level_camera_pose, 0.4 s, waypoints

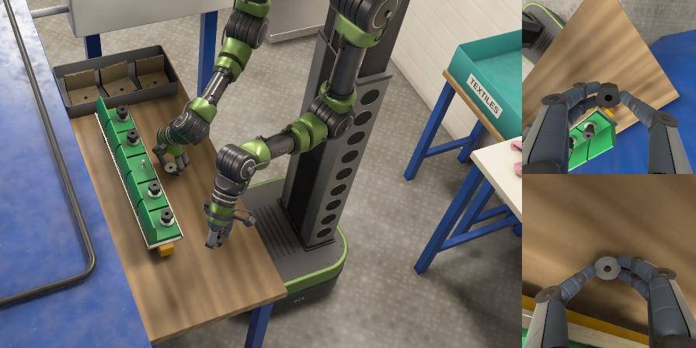R -100 1582 1235, 1 100 0, 85 -1 -52, 30, tips 0 -27 145, 12 19 146, -12 19 146. L 47 1420 892, 1 100 0, -39 0 -92, 25, tips 0 22 145, 12 -19 146, -12 -20 145. Base. Camera 2438, 9 79 61, 99 -11 0
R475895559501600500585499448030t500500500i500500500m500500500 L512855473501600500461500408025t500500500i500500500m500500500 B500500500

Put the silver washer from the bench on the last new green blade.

R475892559501600500585499448014t500515496i500490497m500490496 L512855473501600500461500408010t500477491i500518493m500517493
